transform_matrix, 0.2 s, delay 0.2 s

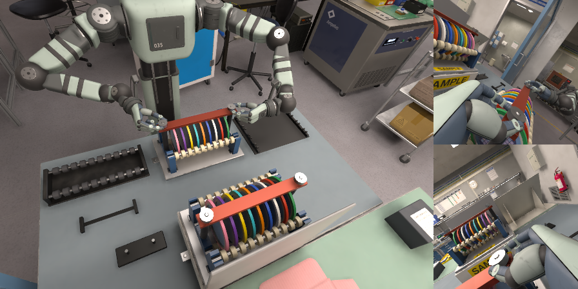R 479 -127 182, 55 82 -14, 83 -56 -1, 13, tips 12 21 104, 13 54 105, 6 38 53, -8 35 47. L 490 134 181, -68 -72 -14, -73 68 1, 12, tips 14 -20 105, 13 -52 104, 6 -38 52, -9 -36 47. Base. Camera 1009 -220 734, -55 32 -77, 41 91 9
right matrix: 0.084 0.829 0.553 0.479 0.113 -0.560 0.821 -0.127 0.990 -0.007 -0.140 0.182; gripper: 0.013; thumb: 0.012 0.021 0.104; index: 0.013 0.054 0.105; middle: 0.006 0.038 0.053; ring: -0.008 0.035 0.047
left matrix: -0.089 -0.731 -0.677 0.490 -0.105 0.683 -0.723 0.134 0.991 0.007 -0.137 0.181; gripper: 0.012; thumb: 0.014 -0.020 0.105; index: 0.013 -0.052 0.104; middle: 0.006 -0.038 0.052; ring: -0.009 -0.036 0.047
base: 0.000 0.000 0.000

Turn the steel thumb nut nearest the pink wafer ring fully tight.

right matrix: 0.075 0.834 0.547 0.479 0.116 -0.552 0.826 -0.127 0.990 0.001 -0.139 0.181; gripper: 0.012; thumb: 0.011 0.021 0.104; index: 0.013 0.055 0.105
left matrix: -0.092 -0.718 -0.690 0.486 -0.101 0.696 -0.711 0.130 0.991 0.004 -0.137 0.181; gripper: 0.013; thumb: 0.014 -0.019 0.105; index: 0.013 -0.053 0.104
